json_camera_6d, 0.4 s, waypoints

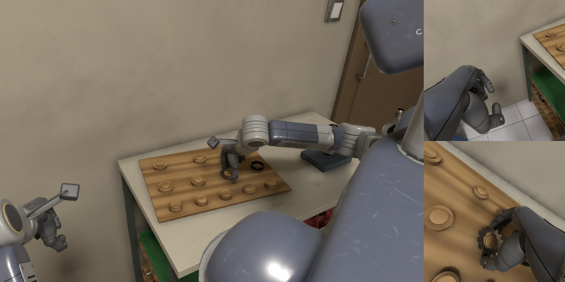R 57 97 982, -4 86 52, -26 -51 82, 61, tips 15 8 125, 24 85 126, 6 84 125, -9 40 62, -21 40 56. L -304 189 628, 18 69 71, 53 54 -66, 11, tips 17 -28 107, 18 -65 108, 6 -44 74, -10 -40 66, -21 -39 60. Base. Camera 1405, 4 -86 -51
{"right": {"position": [0.057, 0.097, 0.982], "rotation": [-0.964, 0.107, -0.244, -0.264, -0.507, 0.821], "gripper": 0.061, "thumb": [0.015, 0.008, 0.125], "index": [0.024, 0.085, 0.126], "middle": [0.006, 0.084, 0.125], "ring": [-0.009, 0.040, 0.062], "little": [-0.021, 0.040, 0.056]}, "left": {"position": [-0.304, 0.189, 0.628], "rotation": [0.828, -0.490, 0.271, 0.532, 0.536, -0.655], "gripper": 0.011, "thumb": [0.017, -0.028, 0.107], "index": [0.018, -0.065, 0.108], "middle": [0.006, -0.044, 0.074], "ring": [-0.010, -0.040, 0.066], "little": [-0.021, -0.039, 0.060]}, "base": [0.000, 0.000, 0.000]}

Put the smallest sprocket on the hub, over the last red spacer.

{"right": {"position": [0.060, 0.097, 0.982], "rotation": [-0.983, 0.063, -0.170, -0.178, -0.513, 0.840], "gripper": 0.062, "thumb": [0.015, 0.008, 0.125], "index": [0.024, 0.084, 0.126], "middle": [0.006, 0.084, 0.125], "ring": [-0.009, 0.040, 0.065], "little": [-0.021, 0.040, 0.058]}, "left": {"position": [-0.304, 0.189, 0.628], "rotation": [0.828, -0.491, 0.271, 0.532, 0.536, -0.655], "gripper": 0.011, "thumb": [0.017, -0.028, 0.107], "index": [0.018, -0.066, 0.108], "middle": [0.006, -0.044, 0.074], "ring": [-0.010, -0.040, 0.066], "little": [-0.021, -0.039, 0.060]}, "base": [0.000, 0.000, 0.000]}
